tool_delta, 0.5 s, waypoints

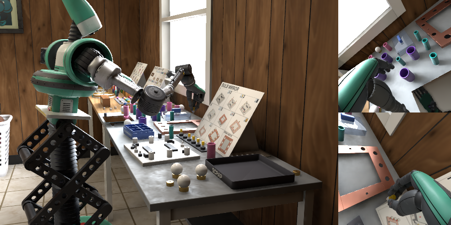R 119 324 1810, -2 100 0, 65 1 76, 3, tips 16 37 124, 24 55 125, 6 55 125, -10 43 56, -22 42 51. L -255 306 2188, 1 100 -1, -95 1 -32, 96, tips 15 12 123, 21 -106 124, 4 -106 125, -13 -107 122, -28 -104 102. Base. Camera 1222, 0 19 98, 100 1 0

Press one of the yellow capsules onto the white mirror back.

R499499499500500499497t501512496i498493497m500494497r500500500l500500500 L501500500500500500500 B461453474
